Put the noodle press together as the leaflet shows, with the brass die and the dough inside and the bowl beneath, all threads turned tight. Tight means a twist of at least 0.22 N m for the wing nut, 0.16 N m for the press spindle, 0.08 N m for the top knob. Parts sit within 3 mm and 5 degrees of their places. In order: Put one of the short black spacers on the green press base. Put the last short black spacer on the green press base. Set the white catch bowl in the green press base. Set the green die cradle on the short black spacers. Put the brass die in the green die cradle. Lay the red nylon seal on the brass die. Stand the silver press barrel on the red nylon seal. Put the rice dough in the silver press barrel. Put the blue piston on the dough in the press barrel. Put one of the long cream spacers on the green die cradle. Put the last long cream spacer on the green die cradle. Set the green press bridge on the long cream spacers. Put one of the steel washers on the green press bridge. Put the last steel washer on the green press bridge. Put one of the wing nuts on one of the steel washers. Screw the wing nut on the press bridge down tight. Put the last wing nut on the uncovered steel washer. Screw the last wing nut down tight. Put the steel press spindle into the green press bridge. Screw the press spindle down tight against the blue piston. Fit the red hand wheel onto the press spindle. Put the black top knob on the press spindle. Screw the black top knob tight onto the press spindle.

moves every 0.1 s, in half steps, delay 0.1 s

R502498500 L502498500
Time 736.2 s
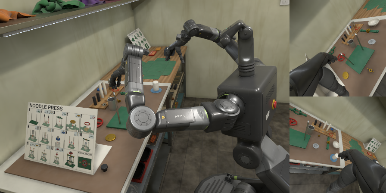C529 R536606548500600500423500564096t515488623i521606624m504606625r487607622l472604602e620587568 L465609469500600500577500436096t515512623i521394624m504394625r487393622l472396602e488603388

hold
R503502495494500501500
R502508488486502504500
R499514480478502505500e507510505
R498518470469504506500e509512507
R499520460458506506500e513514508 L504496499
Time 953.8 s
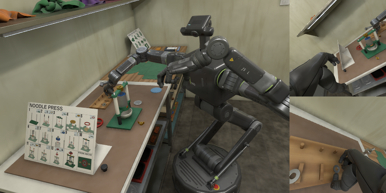C529 R413680581500600500431500573021t517522606i517572607m506543574r490540566l479539560e484613619 L518590423471596507593530477066t515494624i524413625m507412625r490459566l479461560e612598392

R502508500
R502510500
hold
R502496500t499499500
Ri499501501
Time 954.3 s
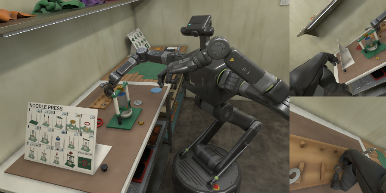C529 R413682581500600500431500573021t517522606i517572607m506543574r490540566l479539560e484614619 L519589423471595507593530477066t515494624i524413625m507412625r490459566l479461560e612598392

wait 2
R502498502i500500501
hold
Rt501505500i501495500
hold
Ri501495500
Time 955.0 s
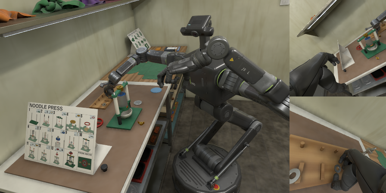C529 R413681581500600500431500573019t517523606i517570608m506543574r490540566l479539560e484614619 L518589423471596507593530477066t515494624i524413625m507412625r490459566l479461560e612598392

Ri500495500
Rt500502500i500495500
Rt500502500i500495500
Rt500503500i500495500
Rt500504500i500495500
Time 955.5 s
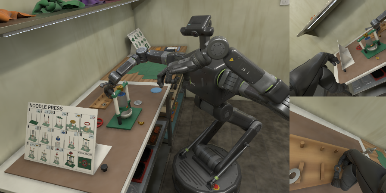C529 R413681581500600500431500573011t517527606i518563607m506543574r490540566l479539560e484614619 L518590423471596507593530477066t515494624i524413625m507412625r490459566l479461560e612598392

Rt500500499i500499500
Rt501503498i501497498m500500498r500500498l500500498
Rm500500497r500500497
Rt501504499i501495498m500500497r500500497l501500497
Rt499503499m500500497r500500497
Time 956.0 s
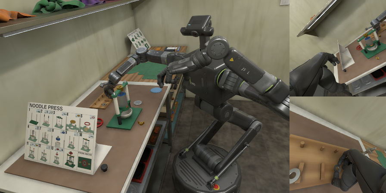C529 R413681581500600500431500573010t518528606i518563608m506543572r490540564l479539558e484614619 L519590423471596507593530477066t515494624i524413625m507412625r490459566l479461560e612598392

Rm500500497r500500497l501501498
Rm500500497r500500497l500500498
R502498500
R502482500m500500497r500501497l500500498
R504462497500496500500
